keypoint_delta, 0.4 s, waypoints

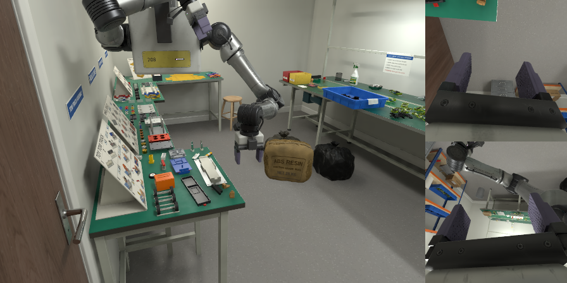R -34 28 1125, 43 89 -14, -20 25 95, 94. L 130 467 908, 1 100 0, 98 -1 18, 72. Base. Camera 674, 0 40 92, 100 1 0

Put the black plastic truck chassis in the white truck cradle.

R500500500 L353567546495501517504500486 B500500500
